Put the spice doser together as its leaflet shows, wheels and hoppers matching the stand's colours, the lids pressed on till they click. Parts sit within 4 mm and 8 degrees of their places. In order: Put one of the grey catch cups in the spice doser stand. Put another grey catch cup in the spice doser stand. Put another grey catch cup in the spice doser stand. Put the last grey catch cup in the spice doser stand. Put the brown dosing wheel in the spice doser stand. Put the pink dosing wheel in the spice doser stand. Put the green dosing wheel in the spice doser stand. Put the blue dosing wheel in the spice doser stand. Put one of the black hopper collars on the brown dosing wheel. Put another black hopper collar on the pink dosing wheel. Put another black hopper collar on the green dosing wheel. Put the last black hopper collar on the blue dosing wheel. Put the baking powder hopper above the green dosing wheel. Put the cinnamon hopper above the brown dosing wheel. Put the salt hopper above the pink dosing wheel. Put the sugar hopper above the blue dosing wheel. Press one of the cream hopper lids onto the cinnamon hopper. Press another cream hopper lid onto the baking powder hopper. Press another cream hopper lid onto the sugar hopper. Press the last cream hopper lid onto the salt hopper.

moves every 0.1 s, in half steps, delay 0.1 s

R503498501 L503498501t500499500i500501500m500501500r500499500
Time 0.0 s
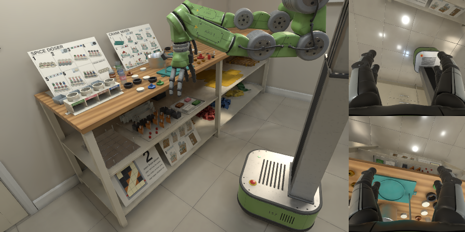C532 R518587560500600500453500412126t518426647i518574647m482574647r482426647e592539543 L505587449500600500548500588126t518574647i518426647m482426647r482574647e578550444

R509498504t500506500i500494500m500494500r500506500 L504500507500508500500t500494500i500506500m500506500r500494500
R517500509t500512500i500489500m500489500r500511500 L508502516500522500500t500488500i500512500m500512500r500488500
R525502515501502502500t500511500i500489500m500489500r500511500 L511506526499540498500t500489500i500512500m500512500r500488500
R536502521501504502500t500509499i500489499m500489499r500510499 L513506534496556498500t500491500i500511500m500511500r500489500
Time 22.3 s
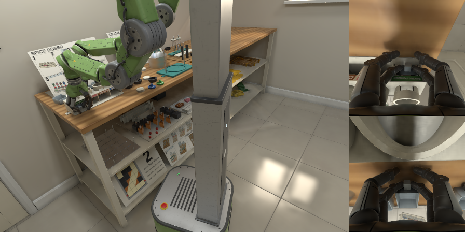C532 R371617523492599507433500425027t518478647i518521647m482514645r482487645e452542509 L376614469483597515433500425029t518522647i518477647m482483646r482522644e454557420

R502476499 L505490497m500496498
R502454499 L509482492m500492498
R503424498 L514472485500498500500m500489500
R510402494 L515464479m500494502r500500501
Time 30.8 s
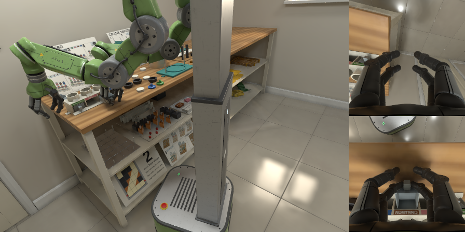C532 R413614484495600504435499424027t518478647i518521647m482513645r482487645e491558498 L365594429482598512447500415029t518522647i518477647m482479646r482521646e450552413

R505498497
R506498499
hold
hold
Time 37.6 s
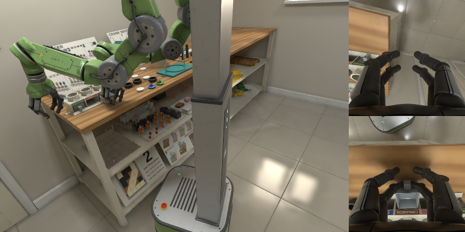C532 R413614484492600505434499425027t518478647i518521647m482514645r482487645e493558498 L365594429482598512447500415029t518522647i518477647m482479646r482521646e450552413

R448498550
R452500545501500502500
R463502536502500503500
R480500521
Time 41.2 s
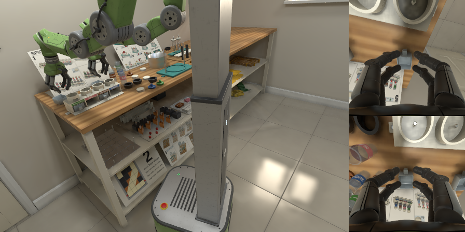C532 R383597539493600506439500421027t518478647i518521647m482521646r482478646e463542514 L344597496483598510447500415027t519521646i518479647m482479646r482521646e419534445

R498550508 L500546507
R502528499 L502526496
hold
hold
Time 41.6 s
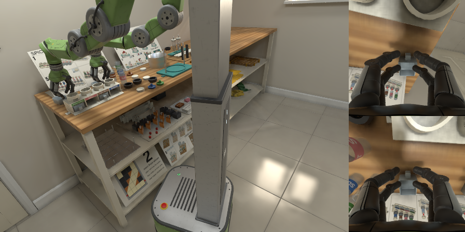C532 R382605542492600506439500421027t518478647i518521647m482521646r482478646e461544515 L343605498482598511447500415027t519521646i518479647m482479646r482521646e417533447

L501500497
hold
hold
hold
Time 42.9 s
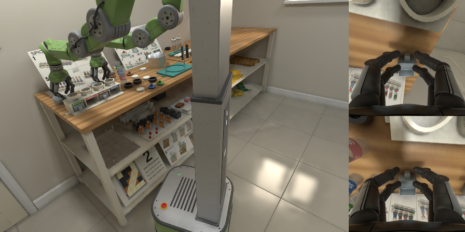C532 R382607541492599506439500421027t518478647i518521647m482521646r482478646e461545515 L343607498482598511447500415027t519521646i518479647m482479646r482521646e418534447

R499538498 L503538498500498500500
R500534500 L503536498e493504504
R503526501 L503526498
R504516500 L503516498
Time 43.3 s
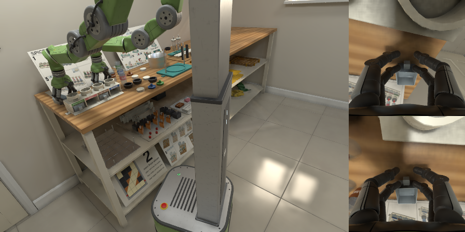C532 R381614541492600506439500421027t518478647i518521647m482521646r482478646e461546515 L343614498483598511448500414027t519521646i518479647m482479646r482521646e416533448

hold
hold
hold
hold
Lm500512499r500487498
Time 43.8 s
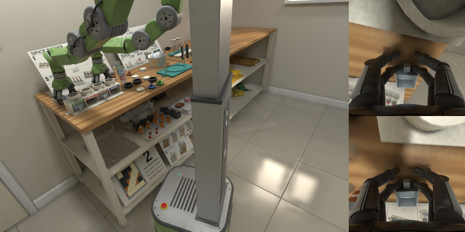C532 R381616541492599506439500421027t518478647i518521647m482521646r482478646e461548515 L343616498482598511448500414027t519521646i518479647m482479646r482521646e416534448

Lm500517494r500483494
Lm500517494r500483494
Lm500516493r500484493
Lm500516493r500484493
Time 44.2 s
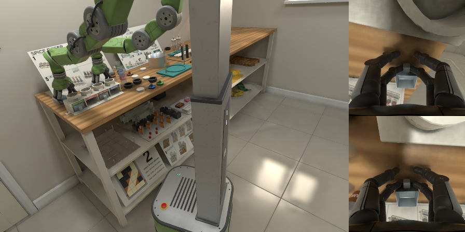C532 R381616541492599506439500421027t518478647i518521647m482521646r482478646e461547515 L343616498482598511448500414027t519521646i518479647m482486645r482513645e416534448

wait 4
Rm500487497r500512499
Rm500483494r500517494
Rm500483494r500517494
Rm500484493r500516493
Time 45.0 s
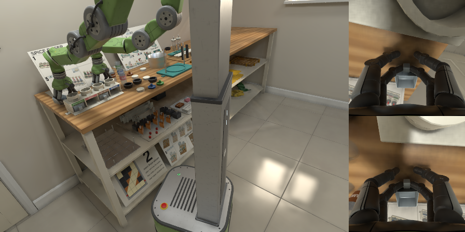C532 R381616541492599506439500421027t518478647i518521647m482513645r482486645e461548515 L343616498482598511448500414027t519521646i518479647m482486645r482513645e416534448

Rm500484493r500516493
hold
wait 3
R502478492 L503480498
R501456483 L504460495
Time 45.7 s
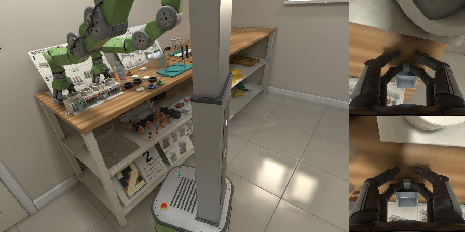C532 R381616541492599506439500421027t518478647i518521647m482513644r482486645e461548515 L343616498482598511448500414027t519521646i518479647m482486645r482513645e416534448

R506430466501502502500 L508436493
R513412452 L515422486
R524398439 L527412475500502500500
R535394430500502500500 L540412462
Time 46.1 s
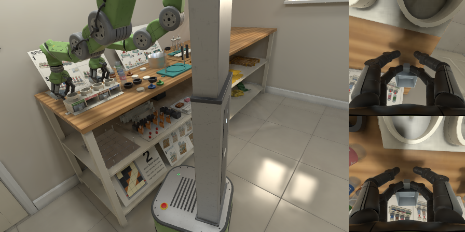C532 R382603535491599507439500421027t518478647i518521647m482513644r482486645e463547512 L344605497482598511448500414027t519521646i518479647m482486645r482513645e419536446

R555404425502504499500 L554426449500504500500
R573416424502504499500 L564440439500506500500
R591438422502504499500 L575460430500508500500
R603456422501506502500 L578472428501508502500
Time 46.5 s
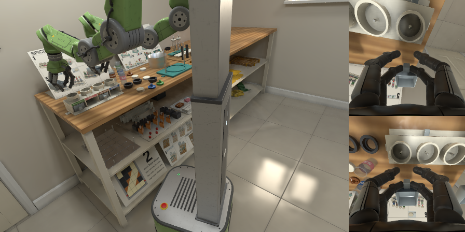C532 R392584521490599508437500422027t518478647i518521647m482513644r482486645e472545506 L354590487481597512446500416027t519521646i518479647m482486645r482513645e430541437

R610482418501506502500 L580488424500508500500
R608502416502506499500e601502482 L580496424500510500500e539516467
R599532415501506497500e593510488 L579504425500510500500e576534443
R586558421502504499500 L579508425501510502500
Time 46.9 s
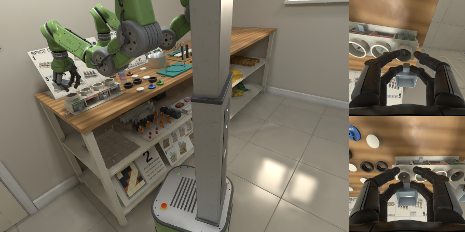C532 R414579505488599510434499425027t518478647i518521647m482513644r482486645e492546501 L370586472481597514441500419027t519521646i518479647m482486645r482513645e445547426

R567592441 L580514424501508502500
R547610465 L577512426502508499500
R525614492499502498500 L570520435502506499500
R509598507 L558522445500504500500
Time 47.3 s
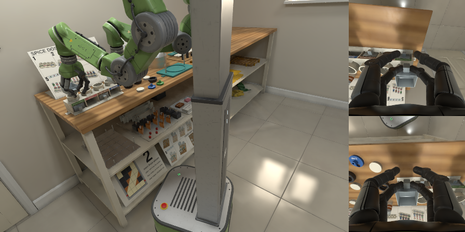C532 R427595493488599512433501426027t518478647i518521647m482513644r482486645e507554502 L386587457480597517436500423027t519521646i518479647m482486645r482513645e463553414

R499574514 L540526462
R497552514 L526526477499502498500
R496528509 L513518490
hold
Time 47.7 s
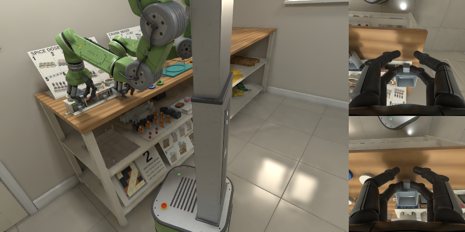C532 R428611495489599511432501426027t518478647i518521647m482513644r482486645e510560502 L394592449480596517434500425027t519521646i518479647m482486645r482513645e474554409

L502500499
hold
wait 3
R501500502 L501500502
hold
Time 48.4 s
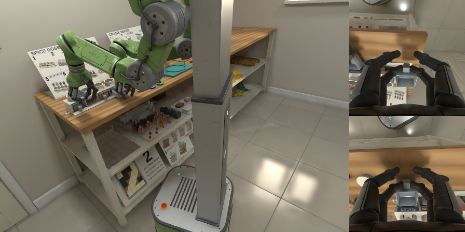C532 R428613495489599511432500426027t518478647i518521647m482513644r482486645e510560502 L395593449481597517434500425027t519521646i518479647m482486645r482513645e475555408

hold
hold
R497502502498500501500
R491504508
R477502521
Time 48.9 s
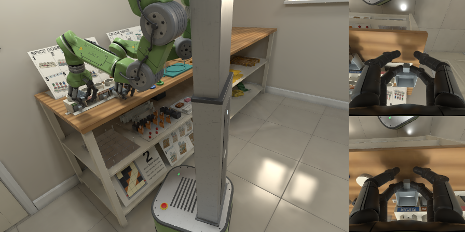C532 R427613495488599511432500426027t518478647i518521647m482513644r482486645e510560502 L395593449481597517434500425027t519521646i518479647m482486645r482513645e475555408

R464500533
R452498545
R447498548
R452498545501500502500
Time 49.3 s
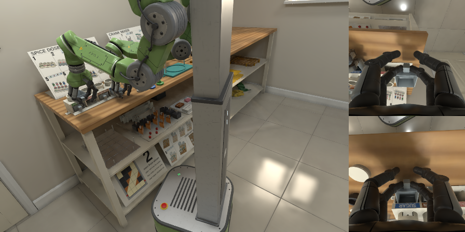C532 R420613501488599510432500426027t518478647i518521647m482513644r482486645e504560501 L395593449481597517434500425027t519521646i518479647m482486645r482513645e475555408

R463500536502500503500
R480500521
hold
hold
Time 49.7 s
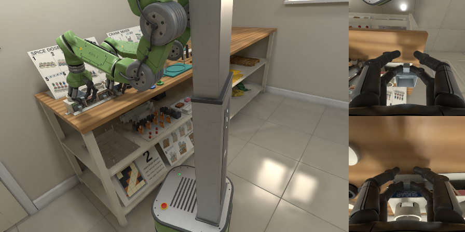C532 R412614509488599510432499426027t518478647i518521647m482513644r482486645e497560502 L395593449481597517434500425027t519521646i518479647m482486645r482513645e475555408

hold
Rm500504499r500495499
R500500500m500507498r500492498
Rm500508498
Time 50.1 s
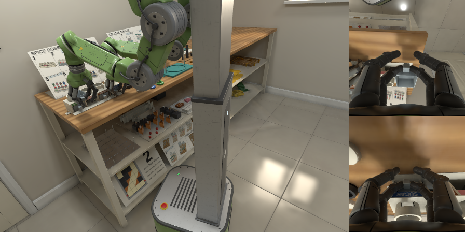C532 R412614509487599511432499426027t518478647i518521647m482513644r482485645e497560502 L395593449481597517434500425027t519521646i518479647m482486645r482513645e475555408

Rm500508498r500492498
Rm500511500r500492501
Rm500515502r500496502
Rm500513504r500501503
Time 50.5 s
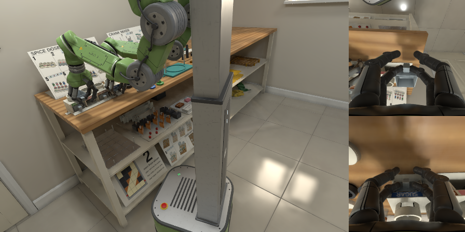C532 R412614509487599511432499426027t518478647i518521647m482520641r482476643e497560502 L395593449481597517434500425027t519521646i518479647m482486645r482513645e475555408

Rm500506503r500506502
Rm500498503r500505501
Rm500493503r500502500
Rm500492502r500500499
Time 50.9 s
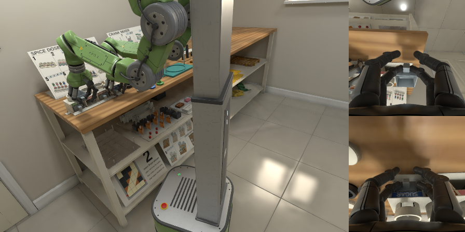C532 R412614509487599511432499426027t518478647i518521647m482528645r482478646e497560502 L395593449481597517434500425027t519521646i518479647m482486645r482513645e475555408

Rm500491500
R503496501m500493499
R510482494500502500500m500494500 L505500504
R519462489500504500500m500495500 L508504509
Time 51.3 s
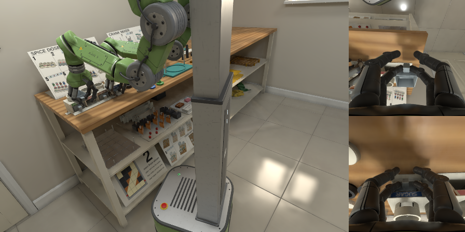C532 R412613509487599511432499426027t518478647i518521647m482521646r482479645e497560502 L395593449481597517434500425027t519521646i518479647m482486645r482513645e475555408

R535436493499506498500m500496500e521480499 L513508513e502504499
R548420506499508498500r500500501 L515510514
R554420544498514497500r500500502 L517512518
R555434581497520495500 L517516520
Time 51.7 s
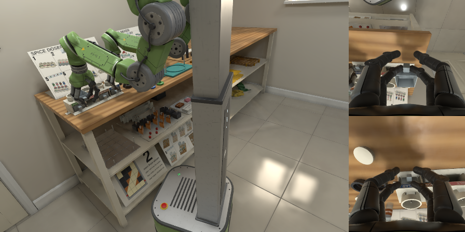C532 R418602508487599511430499429027t518478647i518521647m482516646r482478645e501557502 L396595451481597517434500425027t519521646i518479647m482486645r482513645e475555408

R548454611497524495500 L516516523
R539472624496528493500 L515516521
R525482632494532494500 L518516522500502500500
R515486633494534494500 L517516520
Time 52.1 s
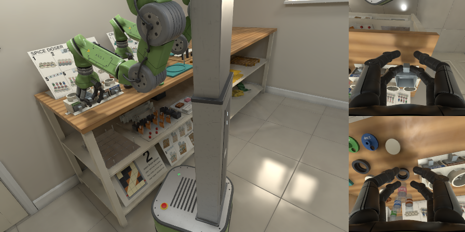C532 R427592528491599510420499441027t518478647i518521647m482515646r482478647e503553503 L400598455481597517434500425027t519521646i518479647m482486645r482513645e476556407

R502486636495536496500 L517518520
R492484635495536496500 L515518521
R478484634495536496500e426468575 L515518521500500500500e499504498
R467486632495534496500 L512518521
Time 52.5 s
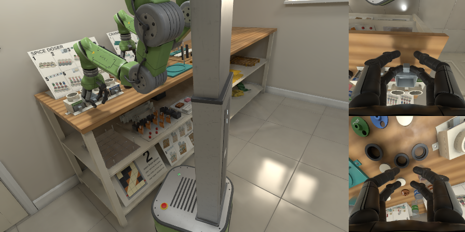C532 R428589555496600506408499462027t518478647i518521647m482515646r482478647e492550512 L403602460481597517434500425027t519521646i518479647m482486645r482513645e477557406

R457488631496532498500 L512520521
R452494627497530499500 L511522519
R451514620498526501500 L507522519500500500500
R454536609498522501500 L503524517
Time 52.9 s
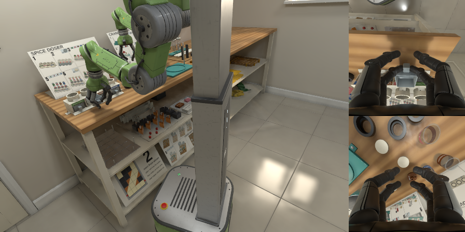C532 R419587581500600502401500483027t518478647i518521647m482515646r482478647e476542530 L405606464481597517434500425027t519521646i518479647m482486645r482513645e476557406

R466558583499514503500 L498522513
R478570553499508503500 L498518508
R491568524502504503500 L498514504
R497550507 L498510501
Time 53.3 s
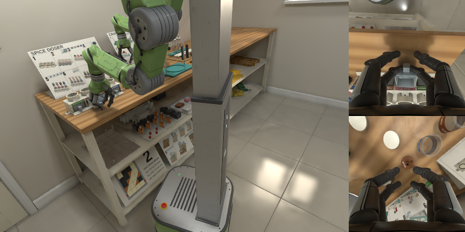C532 R412598599501600499400501494027t518478647i518521647m482515646r482478647e466537544 L404611468481597516434500425027t519521646i518479647m482486645r482513645e475558407

R502528499
hold
hold
hold
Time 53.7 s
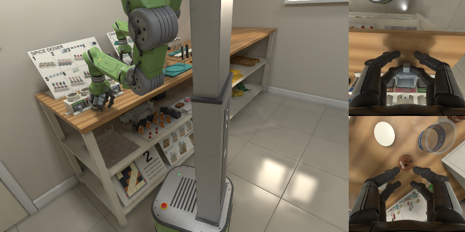C532 R411605600500600500400500495027t518478647i518521647m482515646r482478647e465538545 L404613468481597516434500425027t519521646i518479647m482486645r482513645e474559407

hold
hold
R501498495 L501500497
hold
hold
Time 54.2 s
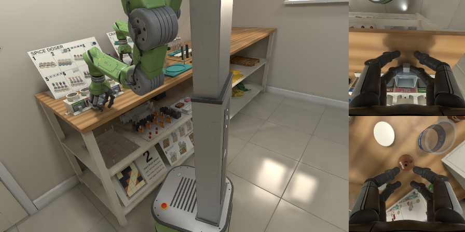C532 R411605600500600500400500495027t518478647i518521647m482515646r482478647e466539544 L404613468481597516434500425027t519521646i518479647m482486645r482513645e474559407

L501498497
hold
R502500499m500507500
R503512501 L500504500
R503524501499500498500 L497506502498502501500
R504534500 L495508503
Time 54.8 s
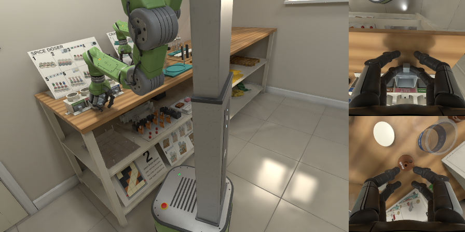C532 R411606600500600500400500495027t518478647i518521647m482519646r482478647e466539544 L404613468481597516434500425027t519521646i518479647m482486645r482513645e474559407

R502532499 L492504507
R502530496 L479502520
R499518498 L464498533
L453498542
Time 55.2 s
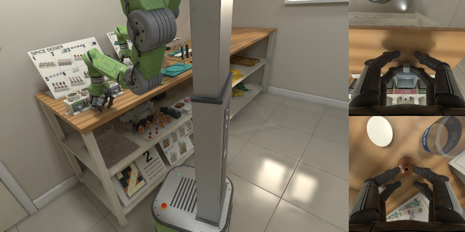C532 R411613600501600500400501495027t518478647i518521647m482522646r482478647e465539545 L401614470481597516433499426027t519521646i518479647m482486645r482513645e471559410

L449498547
R502498499 L451498543503500501500
L462500534504500502500
L480500517
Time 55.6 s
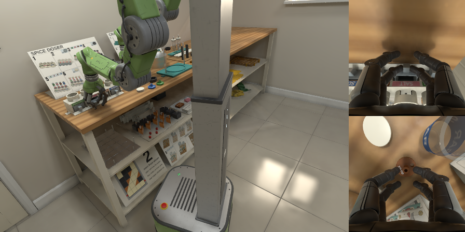C532 R411615600500600500400500495027t518478647i518521647m482522646r482478647e465539546 L391614480481597516433499426027t519521646i518479647m482486645r482513645e461558419

hold
L499498498
hold
Lm500495499r500505499
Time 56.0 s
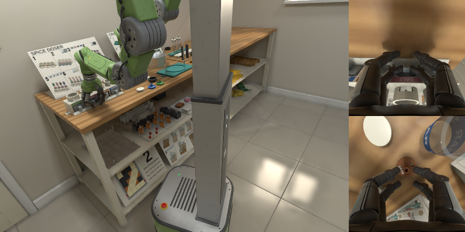C532 R411615600500600500400500495027t518478647i518521647m482522646r482478647e465539546 L388615482480597517433499426027t519521646i518479647m482486645r482513644e459558421

Lm500492499r500508499
Lm500493498r500507498
Lm500491500r500510500
Lm500496501r500504501
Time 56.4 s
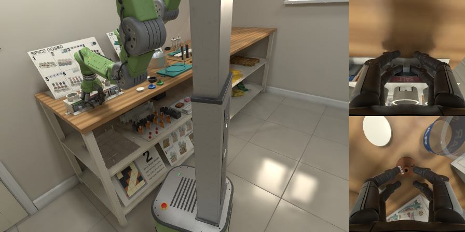C532 R411615600500600500400500495027t518478647i518521647m482522646r482478647e465539546 L388615482480597517433499426027t519521646i518479647m482481644r482518643e459558421

Lm500499502r500504503
Lr500498503
Lr500496502
Lm500501500r500494502
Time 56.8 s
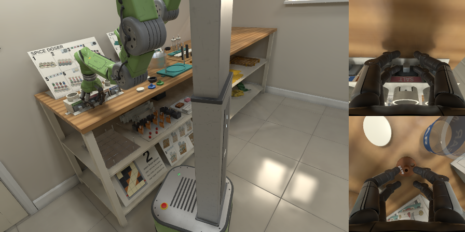C532 R411615600500600500400500495027t518478647i518521647m482522646r482478647e465539546 L388615482480597517433499426027t519521646i518479647m482477645r482523645e459558421

L502500499m500501500r500494500
Lr500499499
Lr500502498
hold
